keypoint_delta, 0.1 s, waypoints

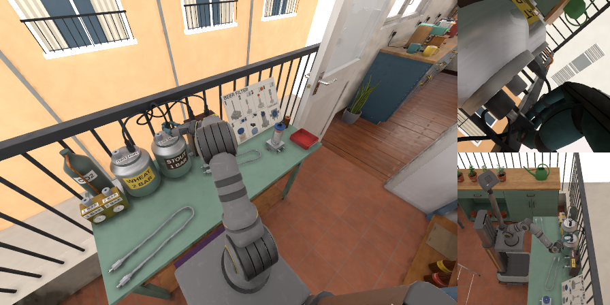R -265 458 598, -74 0 68, -68 0 -74, 12, tips 13 26 104, 18 51 105, 3 50 105. Base. Camera 1490, 0 73 68, 100 0 0

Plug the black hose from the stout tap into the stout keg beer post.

R501506503492501492508502509t505535482i498477489m501488494 B500499500
